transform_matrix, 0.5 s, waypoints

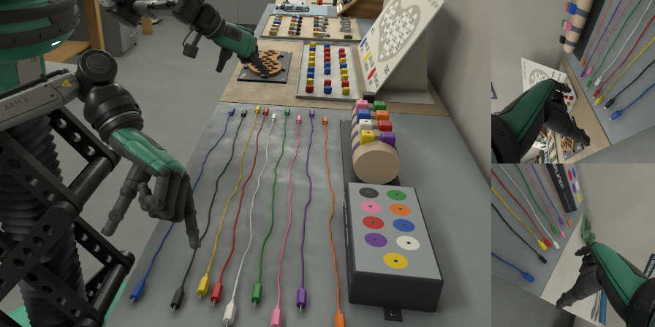R 369 -334 118, -5 -56 -82, 100 -4 -3, 72, tips 15 -12 123, 16 105 124, 6 44 74, -10 40 66, -21 39 60. L 393 324 124, 1 57 -82, -100 2 1, 72, tips 15 12 123, 16 -105 124, 6 -44 74, -10 -40 66, -21 -39 60. Base. Camera 555 -814 508, -12 86 -49, 99 14 1
right matrix: 0.017 0.999 -0.045 0.369 0.825 -0.039 -0.564 -0.334 -0.565 -0.028 -0.825 0.118; gripper: 0.072; thumb: 0.015 -0.012 0.123; index: 0.016 0.105 0.124; middle: 0.006 0.044 0.074; ring: -0.010 0.040 0.066; little: -0.021 0.039 0.060
left matrix: -0.024 -1.000 0.005 0.393 -0.822 0.023 0.568 0.324 -0.568 0.010 -0.823 0.124; gripper: 0.072; thumb: 0.015 0.012 0.123; index: 0.016 -0.105 0.124; middle: 0.006 -0.044 0.074; ring: -0.010 -0.040 0.066; little: -0.021 -0.039 0.060
base: 0.000 0.000 0.000

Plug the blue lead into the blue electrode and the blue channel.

right matrix: 0.027 0.999 -0.038 0.367 0.819 -0.044 -0.572 -0.323 -0.573 -0.016 -0.819 0.120; index: 0.016 0.106 0.124
left matrix: -0.024 -1.000 0.005 0.393 -0.822 0.023 0.568 0.324 -0.568 0.009 -0.823 0.124; index: 0.016 -0.106 0.124
